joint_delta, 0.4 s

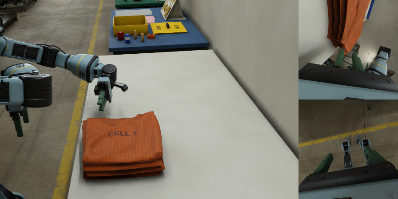R joints 106 -3 -104 122 78 -81 123, 222 58 894, 0 1 -100, 5 -100 -1, 100. L joints 74 45 -65 68 140 -76 -9, 516 199 903, -15 -93 -33, -6 -33 94, 25. Torso joints 453. Base. Camera 683 -1258 1584, 3 91 -41, 100 -4 -3

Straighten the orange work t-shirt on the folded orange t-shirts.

R523472485476498475440489 L496503501508500510506500 B500500500
